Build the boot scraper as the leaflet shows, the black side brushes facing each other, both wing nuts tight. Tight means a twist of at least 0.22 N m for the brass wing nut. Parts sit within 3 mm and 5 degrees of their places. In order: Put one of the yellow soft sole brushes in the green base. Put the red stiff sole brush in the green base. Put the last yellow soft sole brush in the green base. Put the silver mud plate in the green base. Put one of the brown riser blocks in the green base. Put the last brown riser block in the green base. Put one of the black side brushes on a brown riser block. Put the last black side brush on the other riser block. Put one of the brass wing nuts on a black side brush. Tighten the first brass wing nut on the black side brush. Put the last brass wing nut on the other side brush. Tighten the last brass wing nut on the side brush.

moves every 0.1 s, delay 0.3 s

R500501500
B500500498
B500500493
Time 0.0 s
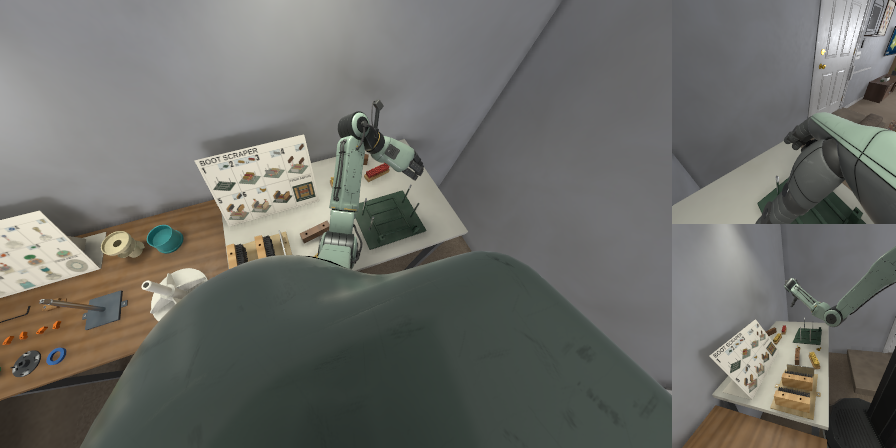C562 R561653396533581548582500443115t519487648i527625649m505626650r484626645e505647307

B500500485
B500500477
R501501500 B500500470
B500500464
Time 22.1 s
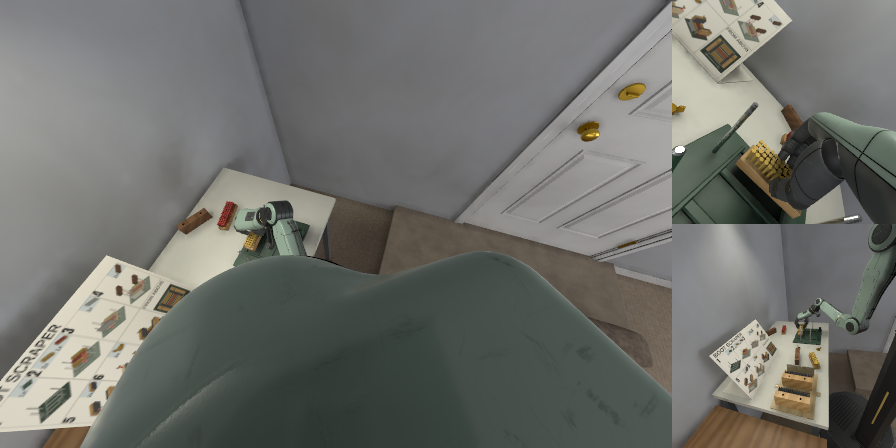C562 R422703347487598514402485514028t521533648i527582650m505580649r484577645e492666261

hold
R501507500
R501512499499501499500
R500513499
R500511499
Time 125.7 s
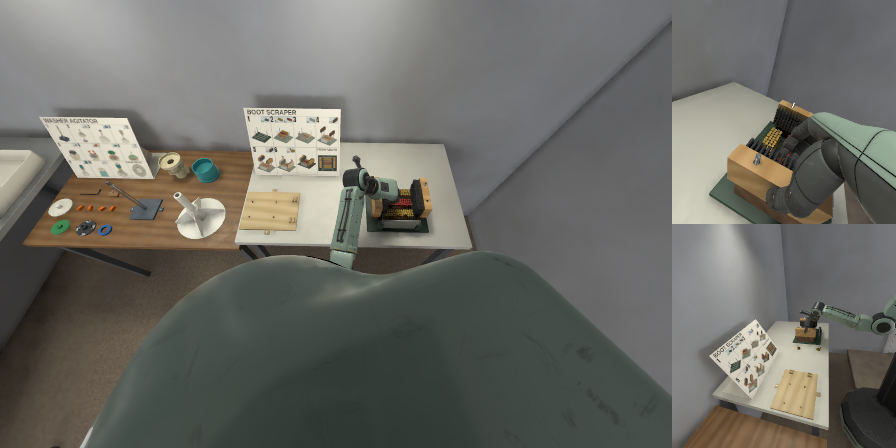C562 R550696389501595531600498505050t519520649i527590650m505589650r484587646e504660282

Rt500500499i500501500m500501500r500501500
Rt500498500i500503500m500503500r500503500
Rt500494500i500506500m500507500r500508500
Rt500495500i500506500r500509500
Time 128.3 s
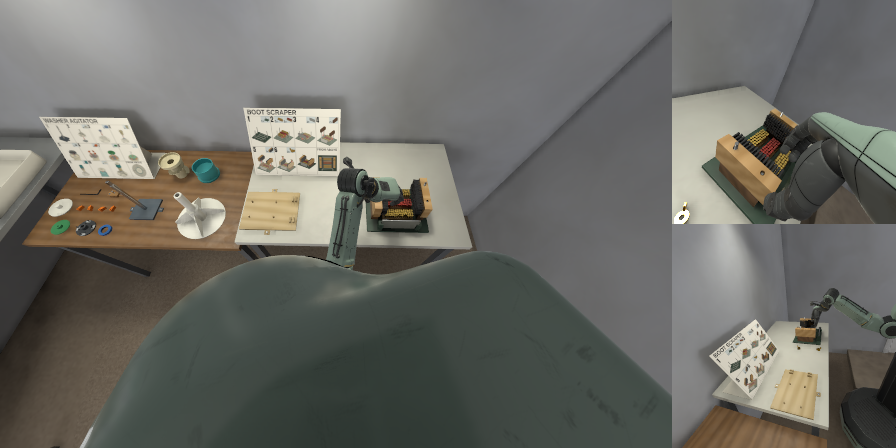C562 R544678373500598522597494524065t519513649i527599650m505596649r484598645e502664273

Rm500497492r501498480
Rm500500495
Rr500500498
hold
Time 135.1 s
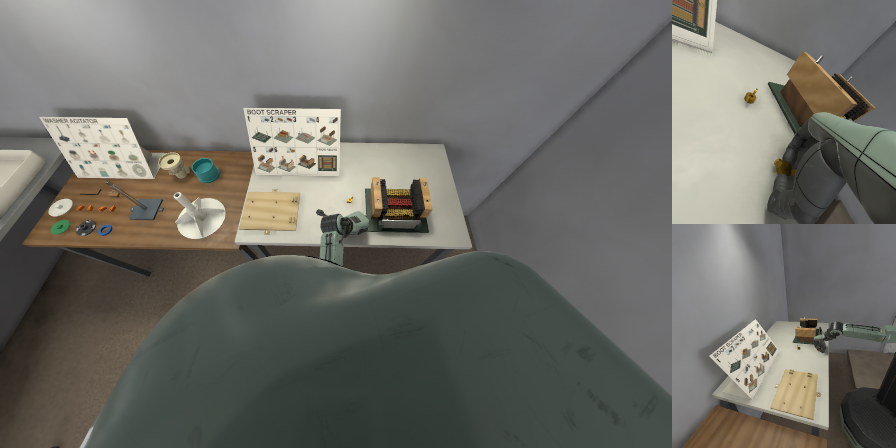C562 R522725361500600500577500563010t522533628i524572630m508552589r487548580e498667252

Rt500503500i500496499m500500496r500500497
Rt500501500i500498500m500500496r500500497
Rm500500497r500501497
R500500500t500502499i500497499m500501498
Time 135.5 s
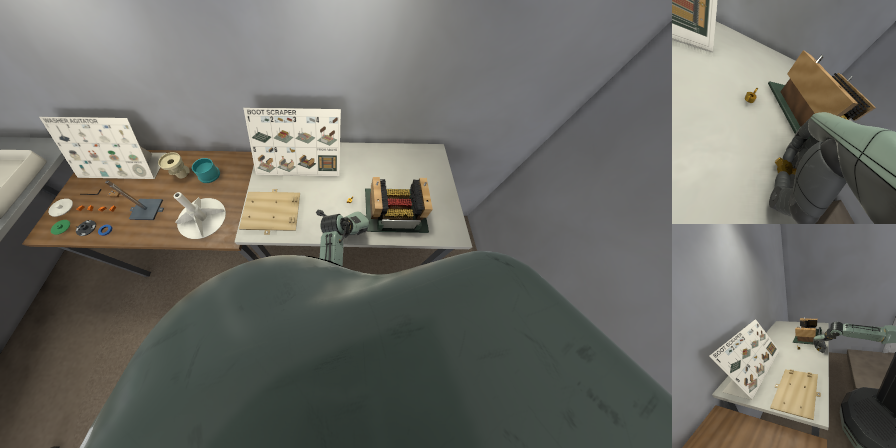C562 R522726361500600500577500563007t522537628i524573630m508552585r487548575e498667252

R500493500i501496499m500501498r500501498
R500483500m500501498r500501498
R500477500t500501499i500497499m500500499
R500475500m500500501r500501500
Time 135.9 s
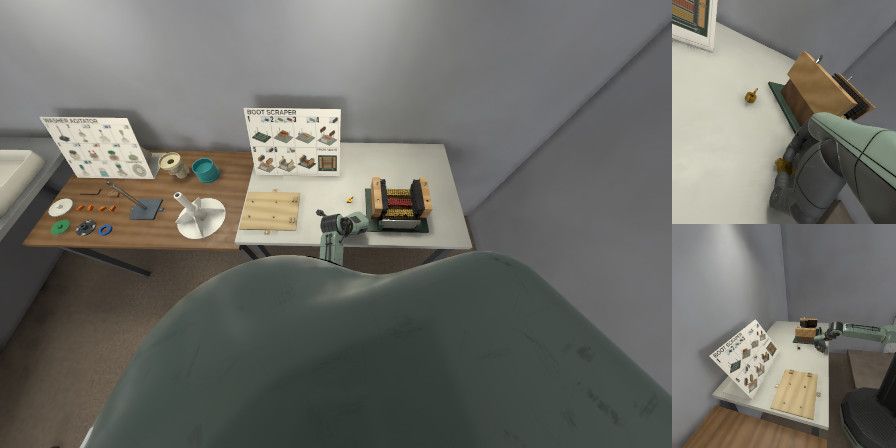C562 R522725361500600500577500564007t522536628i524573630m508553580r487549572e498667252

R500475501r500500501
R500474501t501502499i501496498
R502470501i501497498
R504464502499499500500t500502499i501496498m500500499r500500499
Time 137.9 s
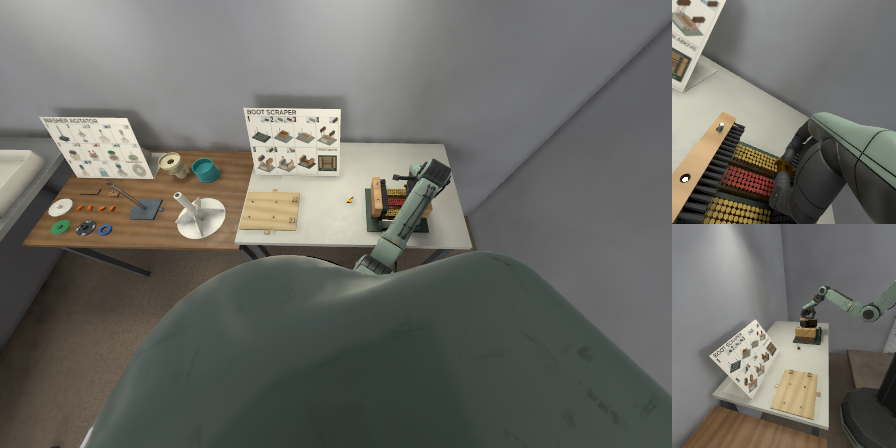C562 R576685389500600499525501597008t522537629i524572631m508554576r487552568e529651292

R519504510501493499500
R510505506501496499500
R503506503
R501505501t501505498
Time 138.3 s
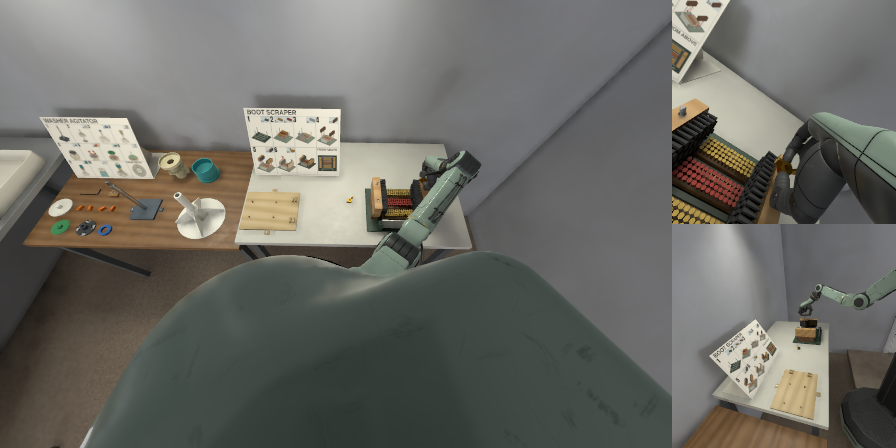C562 R594685398499600500504500600008t522537629i524572631m508554576r487552568e543638301

R500506500t500503499i500496498
R500505500t500502499i500497498m500499502r500500501
R500504500m500499503r500499503
Rm500499503
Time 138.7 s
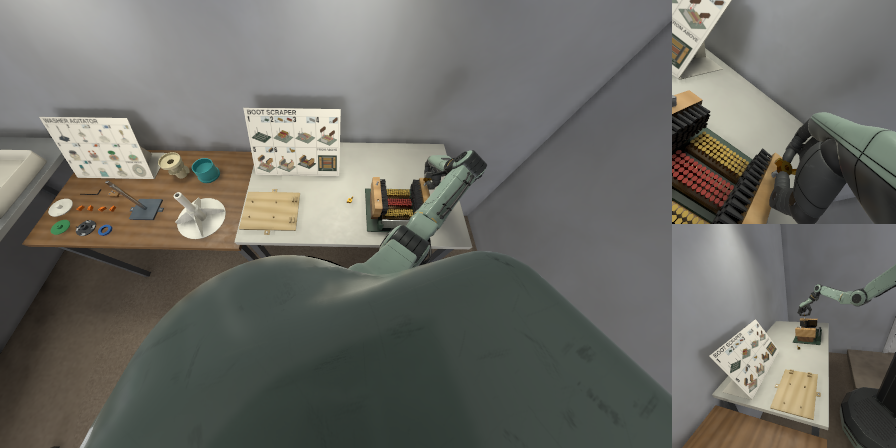C562 R597687399500600501501499600008t522537629i524572631m508554576r487552568e546635303

R499501500m500499503r500499502
hold
hold
R500503501499502500500
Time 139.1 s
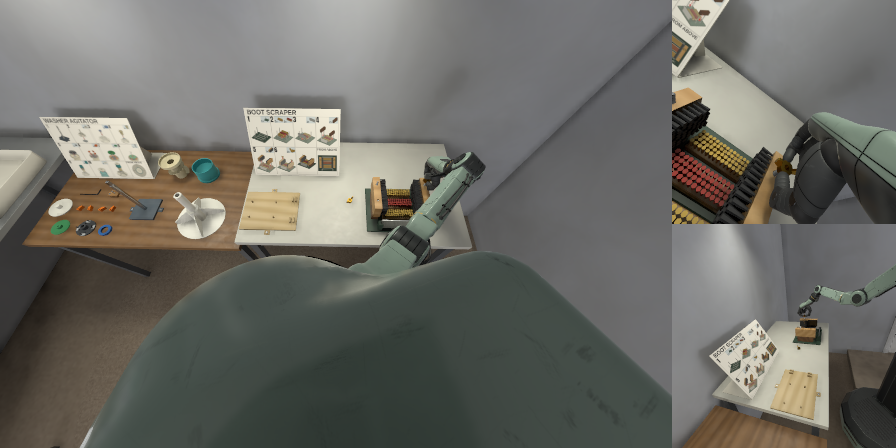C562 R597688400500600501501499600008t522536629i524573630m508553579r487551570e546635303

R499505501499504500500
R499506501500509500500
R499506500500514500500
R500504500500517500500r500500501
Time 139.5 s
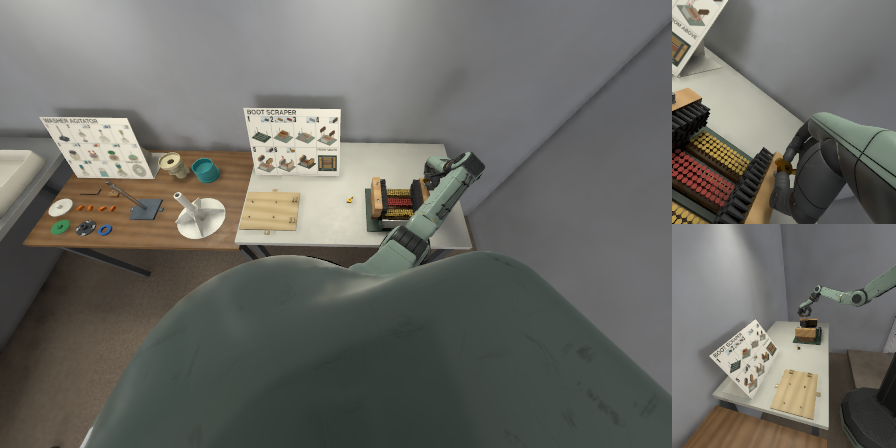C562 R597688400500600500502500600007t522536629i524573630m508553580r487550571e545635303

R500503500500518499500t501503499i501496499
R500503500500518499500i501495498m500501499r500500499
R499503499500518500500t500504498m500501497r500501498
R500503500500519500500t500505498i501494497r500501497
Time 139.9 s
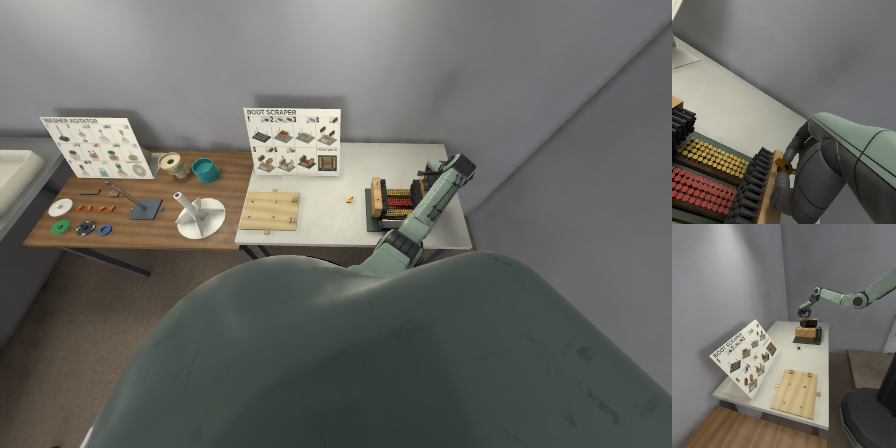C562 R597690400500600500522500598007t522536629i524573630m508553580r487550571e542639302

R500505500499519499500t500506498m500500497
R500506500499518499500
R500506500500518500500r500501499
R499505499500518500500m500501499
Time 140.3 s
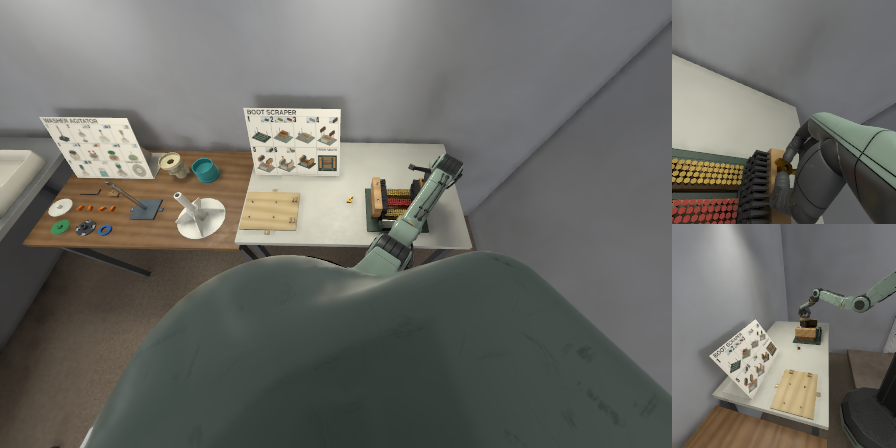C562 R597691399500600500545500589007t522536629i524573630m508554578r487551570e536642301

R499503499499518499500
R500503500499518499500
R500503499500517500500
R499503499499514500500
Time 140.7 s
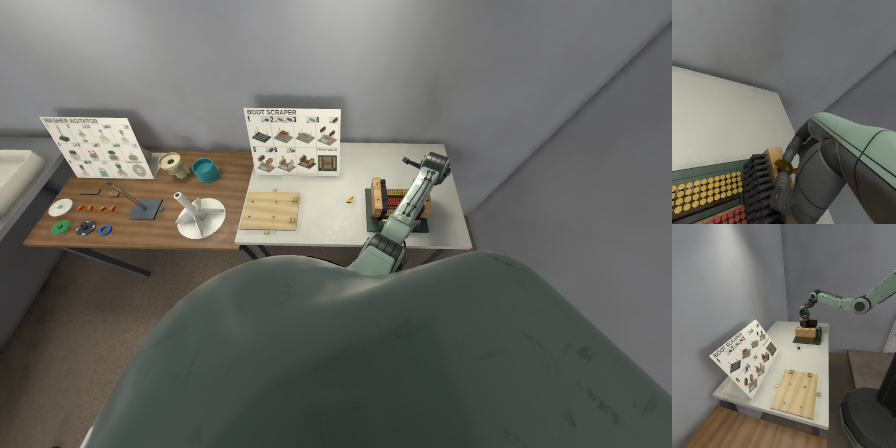C562 R597693399500600500571500570007t522537629i524572630m508554576r487552568e533643302

R500503500499511500500
R500503500499508500500
R499503499499505500500
R500503500500503500500
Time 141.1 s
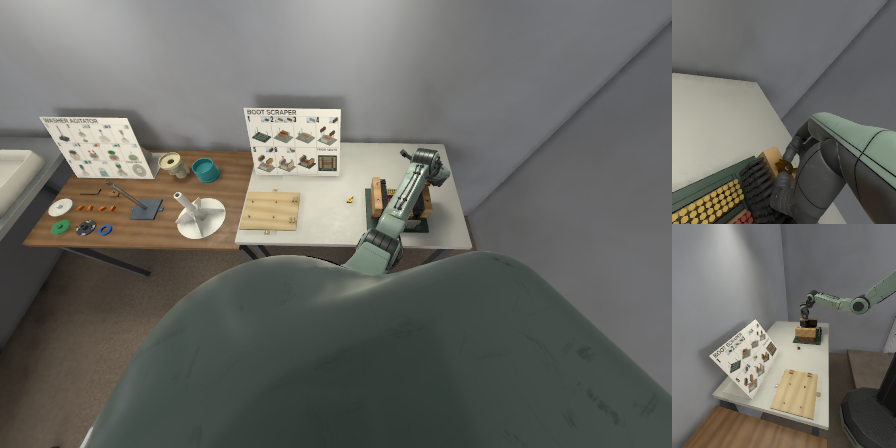C562 R597693399500600500587500550008t521537628i524572630m508554576r487552568e531642305

R500503500
hold
hold
R500502500t501503499i500497499
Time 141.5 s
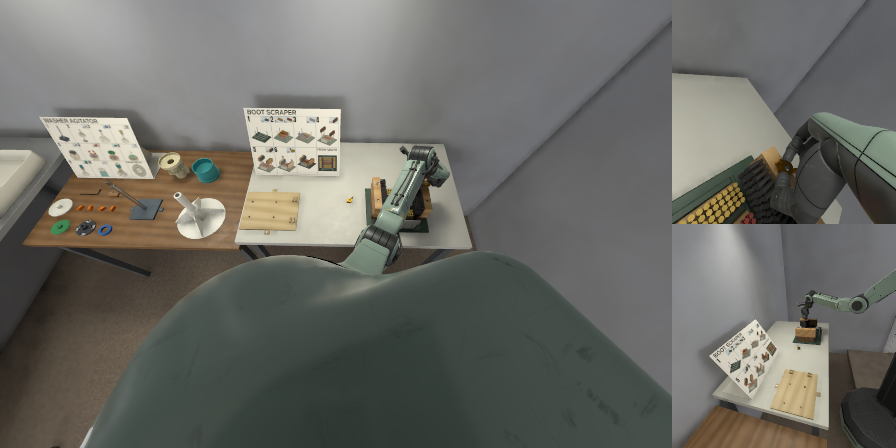C562 R597693399500600500591500542008t521537628i524572630m508554576r487552568e530641307

R500501500t500501500i500499500
R500500500t500499500i500501500
hold
R501500500t500499500i500501500
R501498500t500498500
R501497501t500495501i499504500
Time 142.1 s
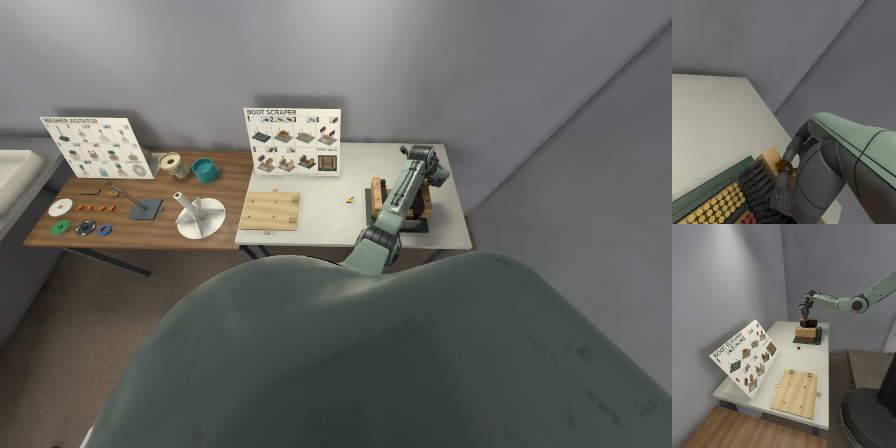C562 R597693399500600500591500542009t521536629i524574630m508554576r487552568e530641307

R502496502t501491501i499509500m500499506r500498505
R503495502t501490501i499511500m500499507r500499506
R503495502t500491502i499512501m500500507r500499506
R502495502t498491507i498511506m500500507r500499506
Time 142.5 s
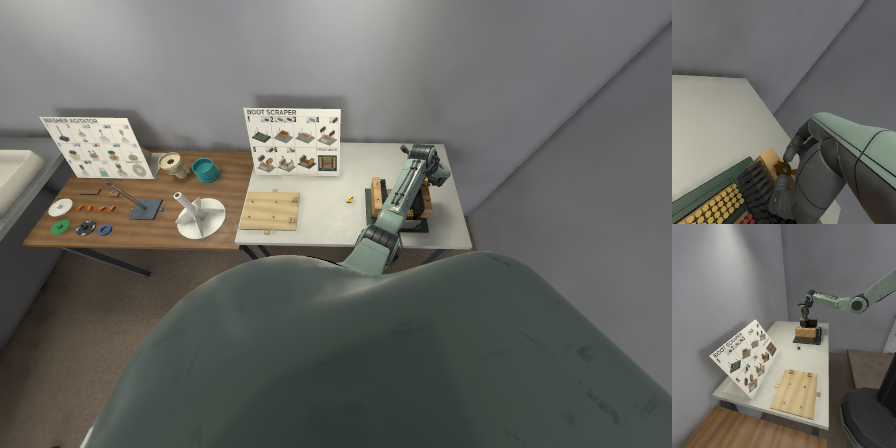C562 R597692399500600500591500542015t521532629i523577630m508554576r487552568e530641307

R502495502t496491513i497511512m500499506r500498505
R502495502t498492514i497510515m500499505r500498504
R502495503t500495510
R502497509t501499504i500502505
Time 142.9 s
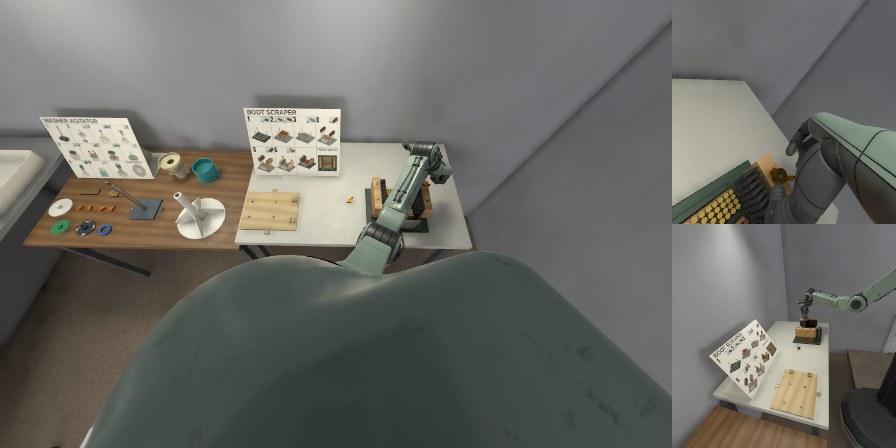C562 R598689400500600500591500542035t520519635i521592635m508553586r487550577e531639308

R504500517t501500501
R509501520
R516501518501500500500t500498500
R522501509
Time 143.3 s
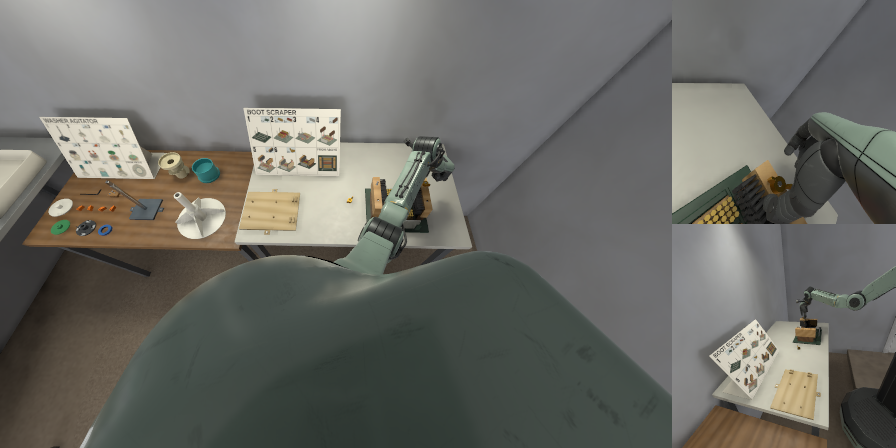C562 R599687404500600500591500542045t520513647i519601648m508552589r487548579e532637311

R524500499t500502500
R520500488
R513501479t499504500
R500503475t498502500
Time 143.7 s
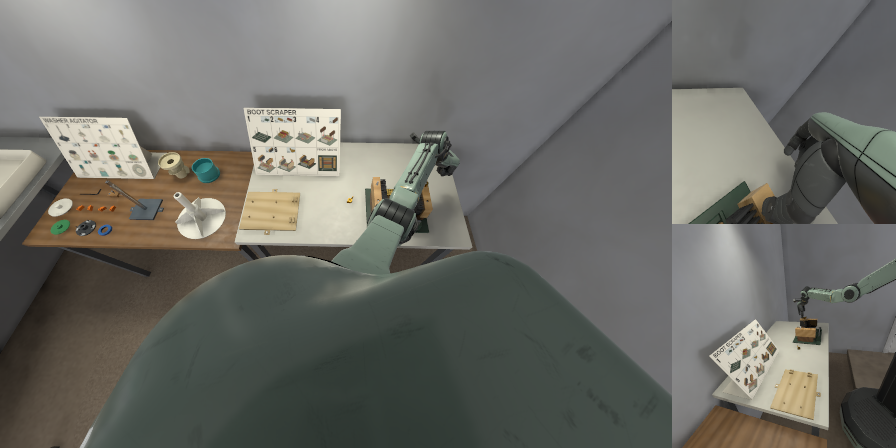C562 R607687409500600500591500542049t520508648i519601649m508552589r487548579e538626318

R488503477
R479504486
R474504498t496493500
R477503511t496492500
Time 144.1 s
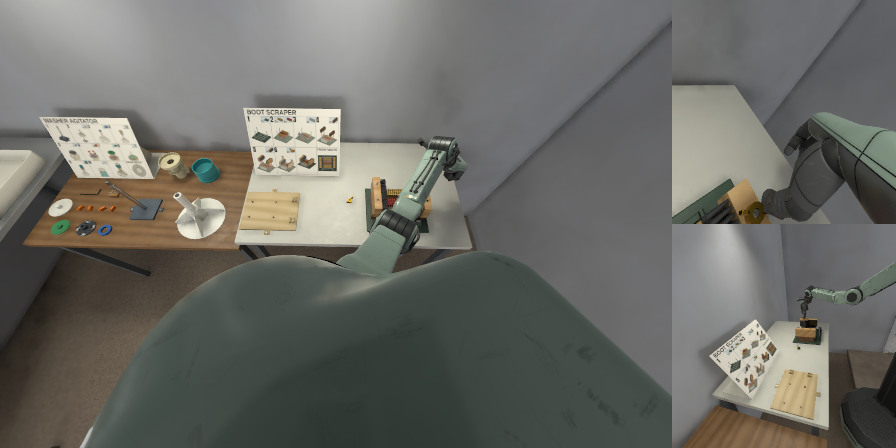C562 R610686401500600501591499541040t524518647i519601649m508552590r487548579e539631312

R484503521t497493499
R498502525
R511501522
R520500511
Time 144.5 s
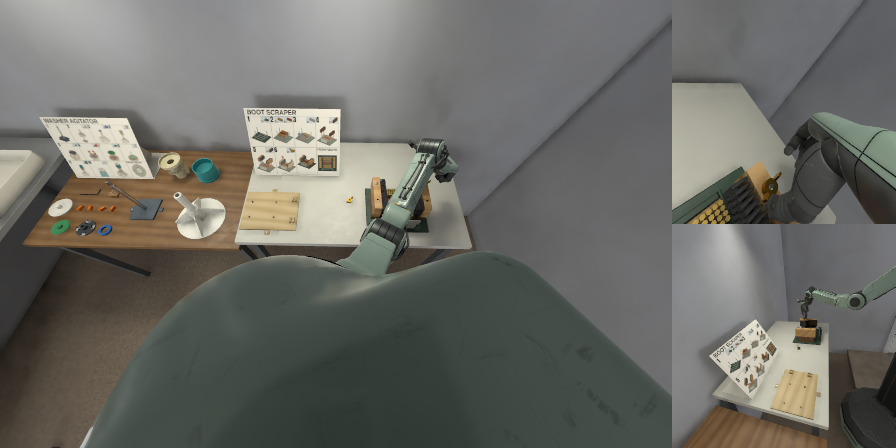C562 R602687402500600501591500542046t516512647i519601649m508552590r487548579e534637310

R524500499t502502500
R520501487t500504500
R513502478t497506500
R501503474t496505500
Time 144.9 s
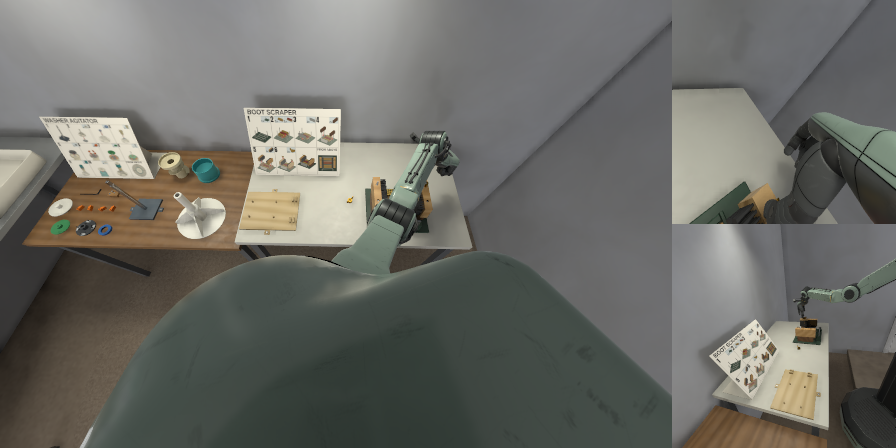C562 R607687409500600500591500542051t518507647i519601649m508552590r487548579e538626317

R489503476t497503500
R479504486
R474504498t497497500
R478503510t498495500
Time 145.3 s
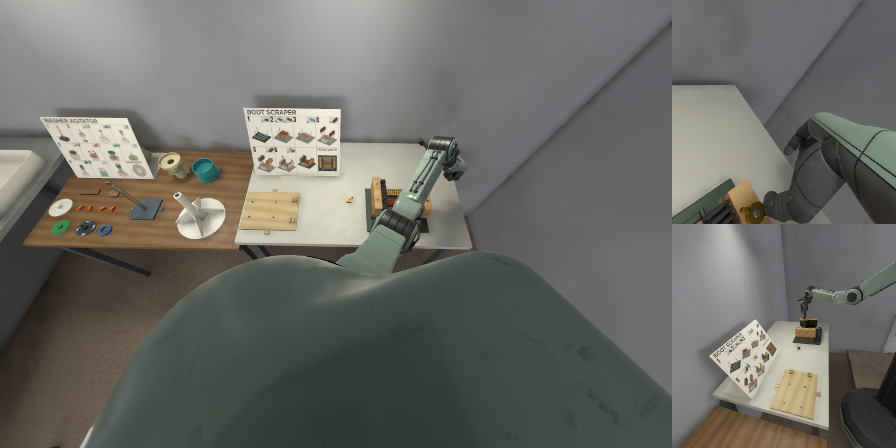C562 R610686402500600501591500541041t521516647i519601649m508552590r487548579e539631313

R486503520t499495500
R499502524t501496500
R510501522
R519501511
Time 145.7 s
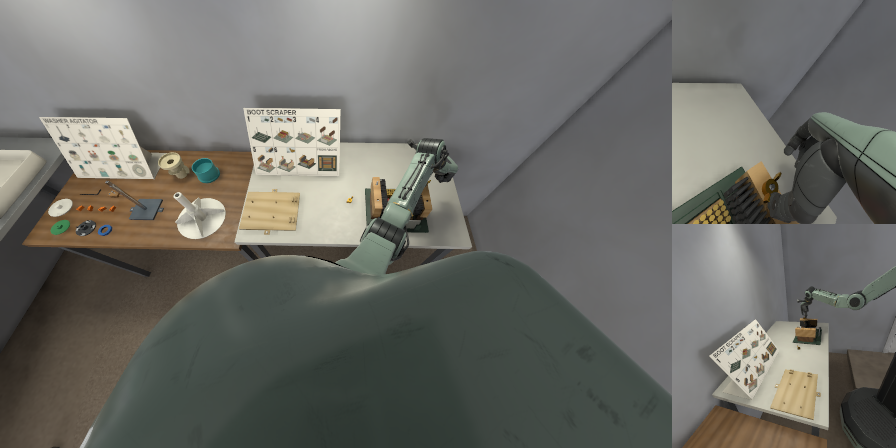C562 R602687403500600500591499542043t514515646i519601649m508552590r487548579e534637310

R524501499
R521501487t500503500
R514501478
R500502475t498503500
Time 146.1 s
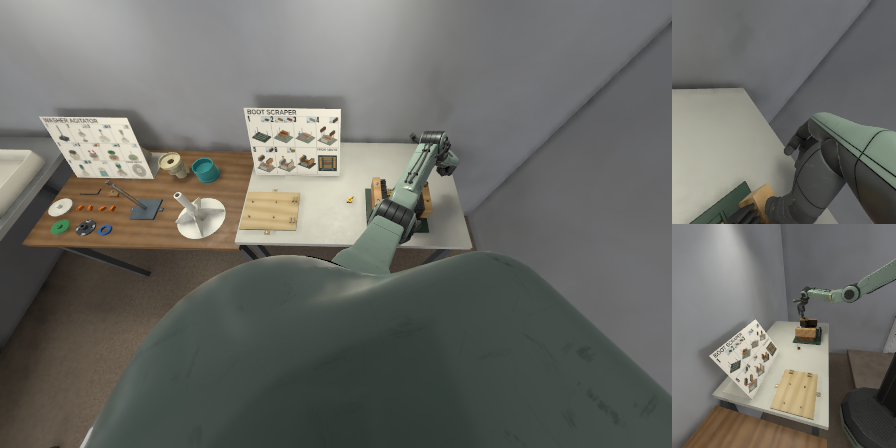C562 R606687409500600500591500542047t518510647i519601649m508552590r487548579e538626317

R490503477
R490504485
Rt498497501
Rt499496501
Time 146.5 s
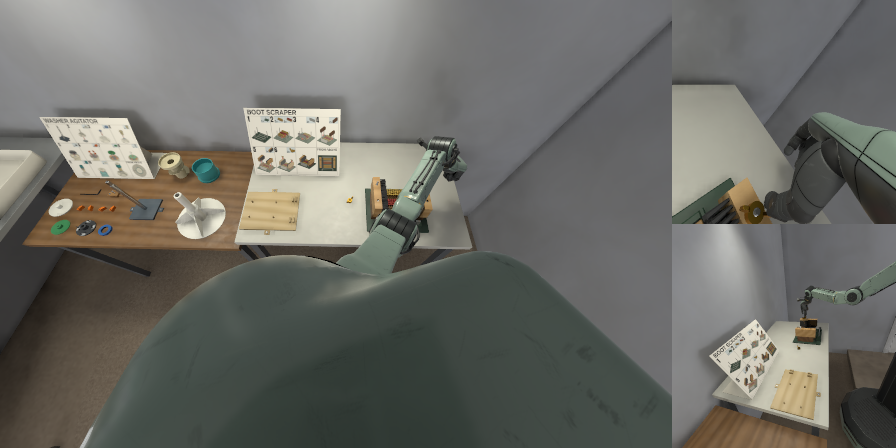C562 R610687402500600501591500541041t520516647i519601649m508552590r487548579e539631313

R500502499
Rt499496500
R497501500
R488501501t500496500
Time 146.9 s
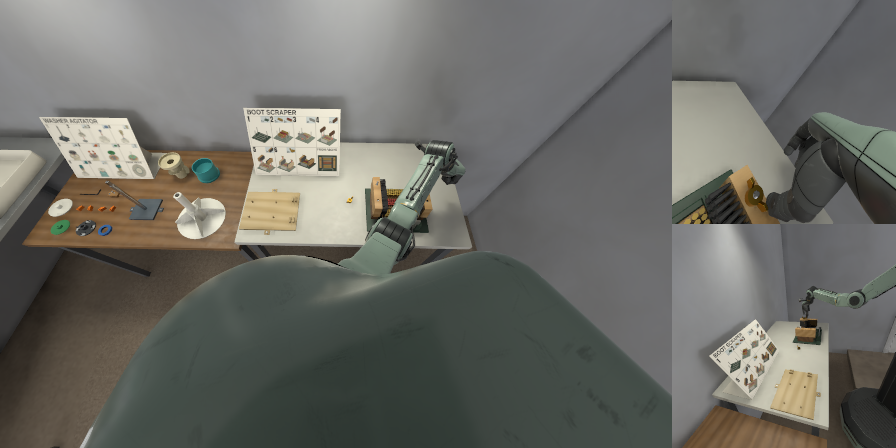C562 R608687399500600500591500542042t517515648i519601649m508552590r487548579e537635309

R479502504
R480502512
R486502520
R500501524t501498500
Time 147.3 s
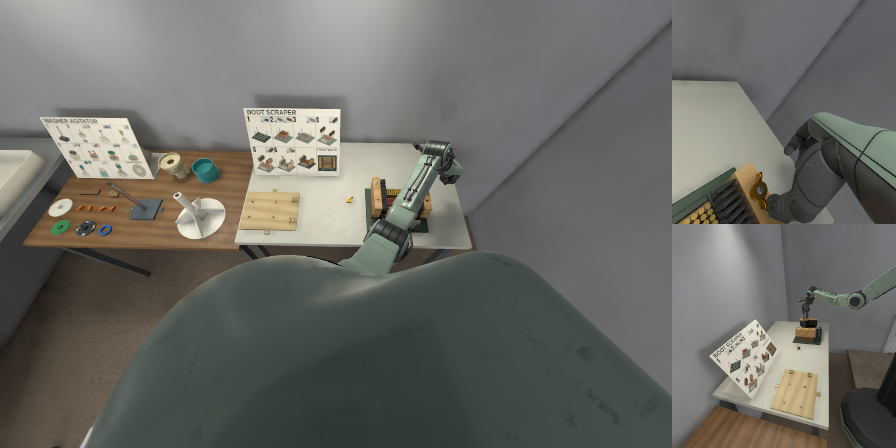C562 R605687399500600500591500542044t516513648i519601649m508552590r487548579e536636309

R512500522
R521500512t502502500
R524500500t502504500
R520500487t500506500
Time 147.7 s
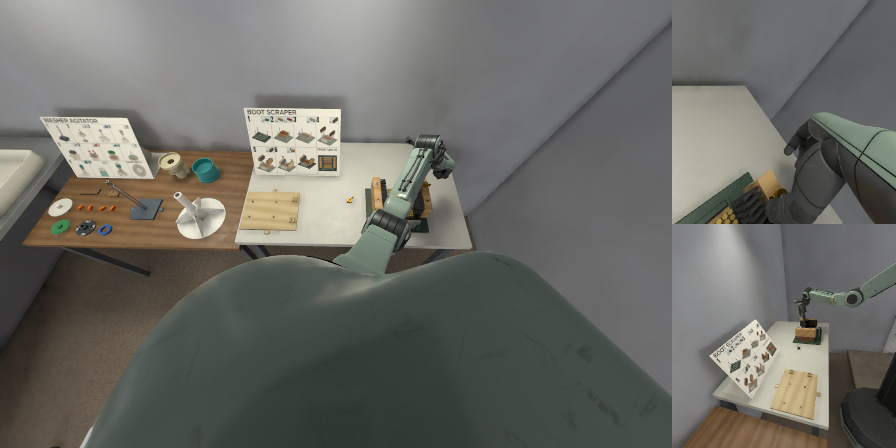C562 R602688407500600500591500542049t514508647i519601649m508552590r487548579e535633314

R514501478t499506500
R502503474t499503500
R490503476t498501500
R479503485
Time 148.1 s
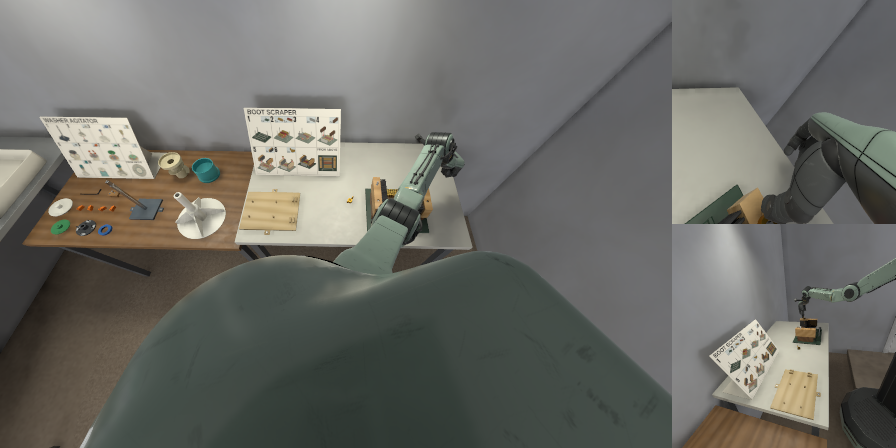C562 R610687406500600500591500541046t522511648i519601649m508552590r487548579e540626317

R474503497t497495500
R478503511t496494500
R485503520t498494500
R499502523
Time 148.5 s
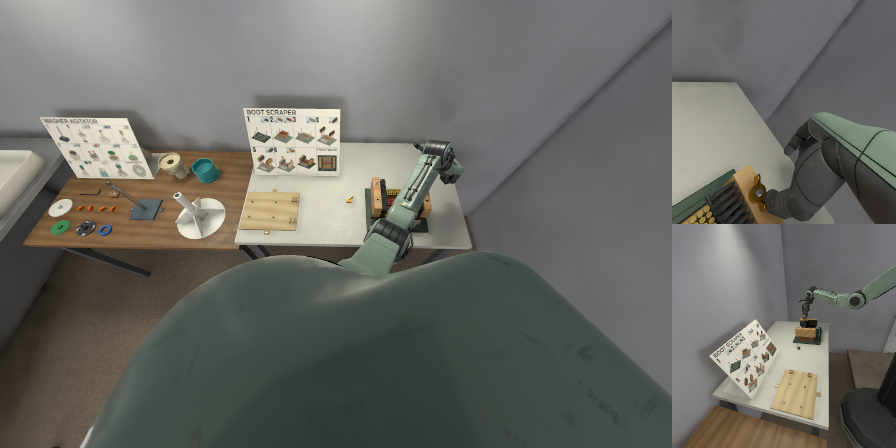C562 R605687399500600501591499541040t519517648i519601649m508552590r487548579e536636309

R511501521
R516500513t502501500
R518500504t502504500
R518500498t501506500
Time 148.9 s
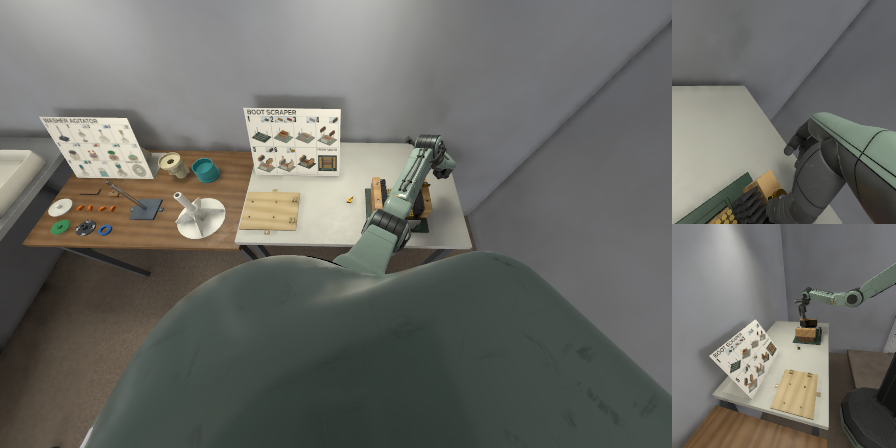C562 R602688407500600500591500542049t514508647i519601649m508552590r487548579e535633314

R517500495t500509500
R517501492t500512499
R516501491t500515499
R513501492t493518499
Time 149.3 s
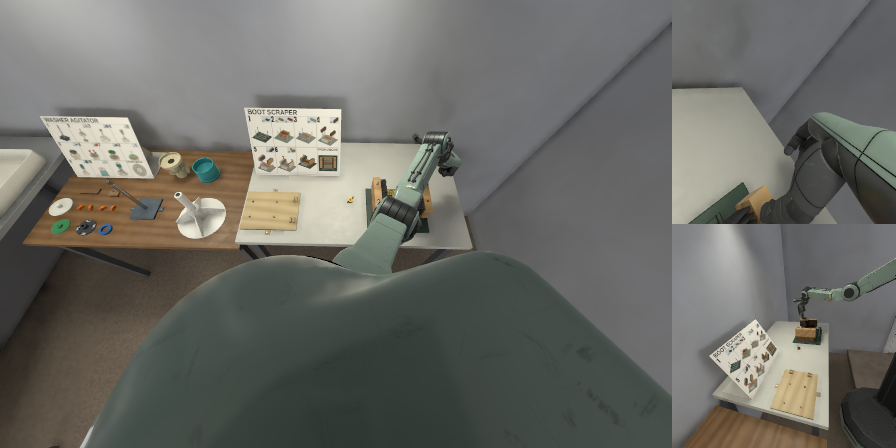C562 R608687409499600500591501542055t521502648i519601649m508552590r487548579e540625318

Rt490520499
Rt490522499
Rt490524498
Rt490525498
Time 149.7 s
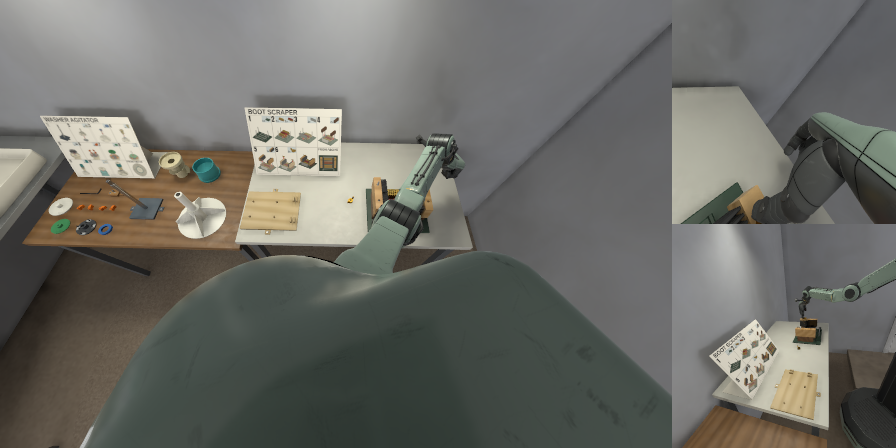C562 R611687407499600500591500541057t530501648i519601649m508552590r487548579e541626317

Rt490527498
R511501497t490527497
R509501498t490528497
R504501500
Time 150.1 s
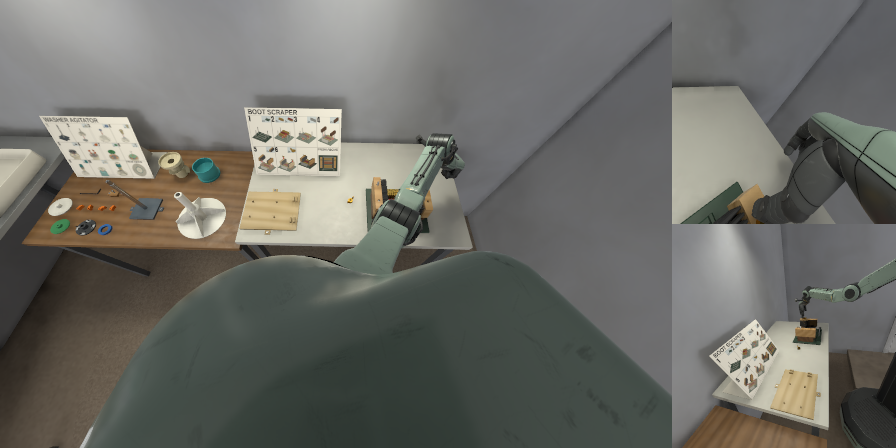C562 R610687407499600500591501541055t530502648i519601649m508552590r487548579e541626317

R497500502t491526497
R493500503
R491497503
R494489501t495514498
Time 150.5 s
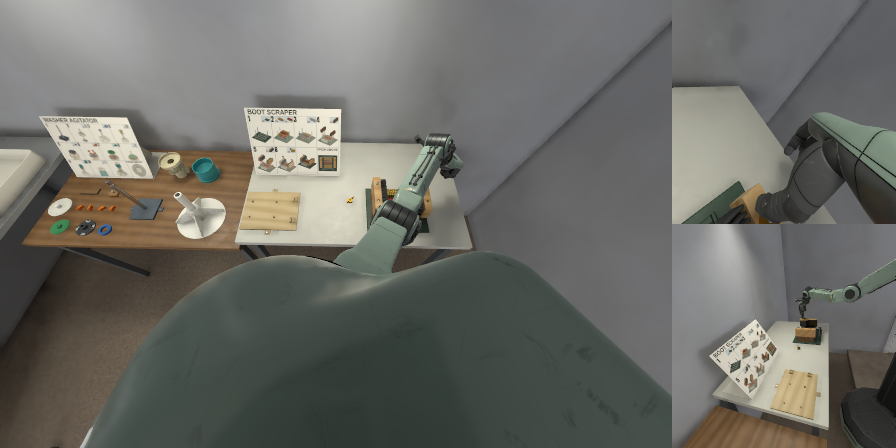C562 R608688407499600500591500541048t528509648i519601649m508552590r487548579e540626317

R496483499t497503500
R497484499t497492502
R498490500t497484502
R499496501t497484502
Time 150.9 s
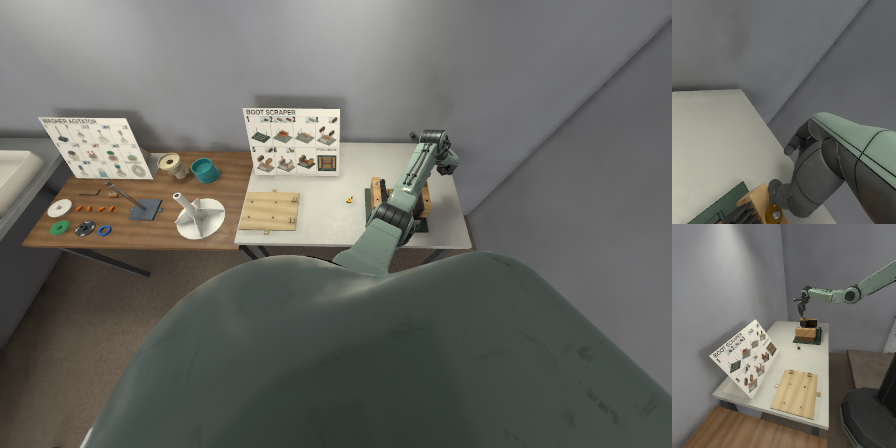C562 R604684408500600500591500541027t522531645i519601649m508552590r487548579e537628316

hold
R501501500t499495500
R502501499
R499501498500499500500t501499499i500498497
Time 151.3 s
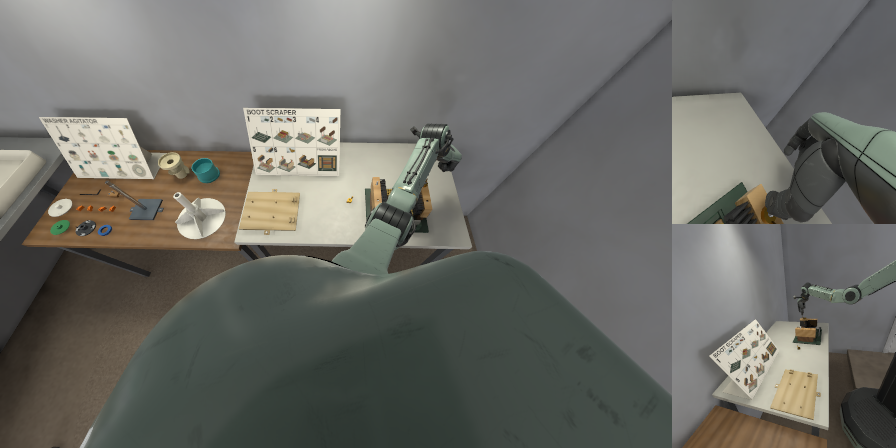C562 R604680409500600500591500542043t518515648i519601649m508552590r487548579e536629316

R491502496501496499500t502504493i501495490
R483502494503492498500t503508486i502492486
R475503490505489498500t502510483i502492486
R470503487506486497500t502509488i502491492
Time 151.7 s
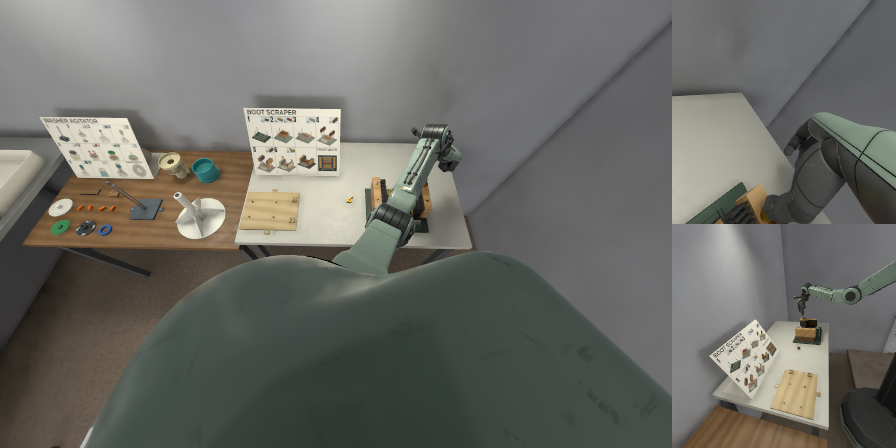C562 R603680408500600500590499543044t519512647i520598646m508552590r487548579e536629316

R467504486506485496500t501505495i501496497
R466504486506484495500i500497499
R465504487505484495500i500496500
R463503487504483495500
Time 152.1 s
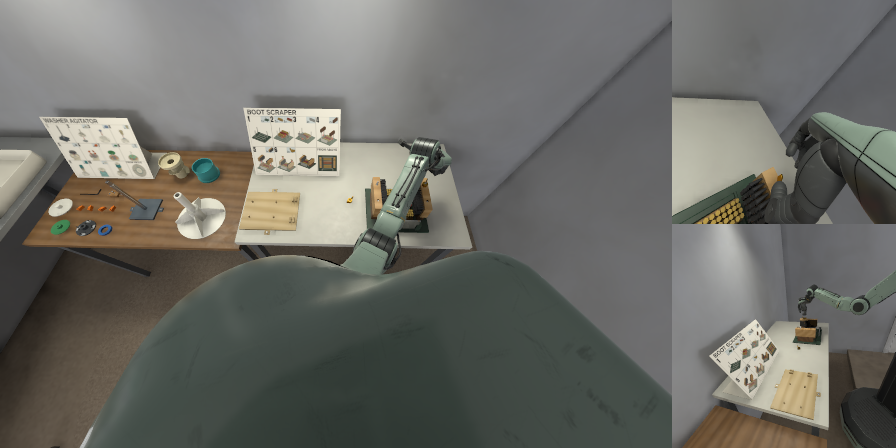C562 R594680404504600507582493556028t522524630i522588631m508552590r487548579e529643305

R462500488504483496500t500503499
R461498489503483496500t500502499
R460495491502482496500t501505499i501496499m500500498r500500499
R459493493500482497500t500502500i500500499m500500501r500500501
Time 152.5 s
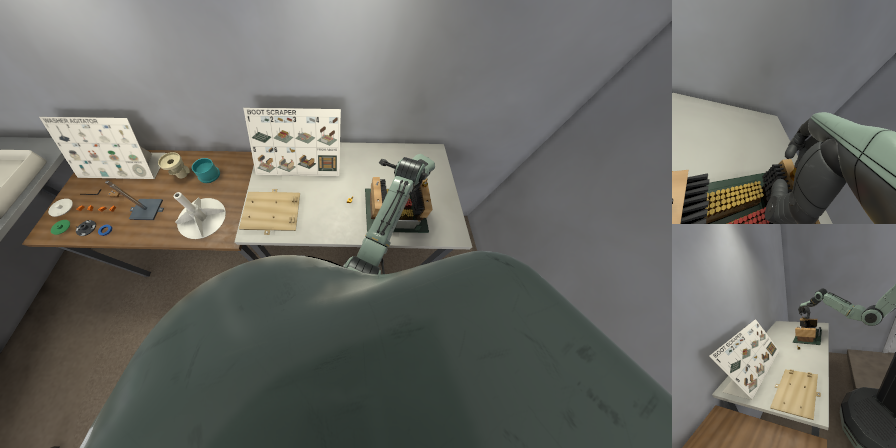C562 R576681398509598518562480576022t522526629i523583631m508552590r487548579e520655290

R459494496499482498500i500501500m500500501r500500501
R460497498497482499500m500500501
R464504499496482499500
R467511501496482499500
